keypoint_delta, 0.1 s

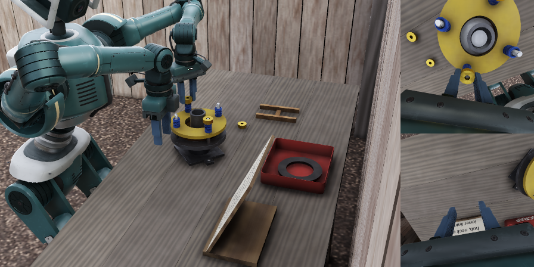R -115 686 1153, 0 100 0, 33 0 94, 46. L -60 740 1462, 0 100 0, -85 0 -53, 27. Base. Camera 898, -1 51 86, 100 3 0

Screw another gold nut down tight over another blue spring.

R500500500 L500500500500500521502500476 B500500500
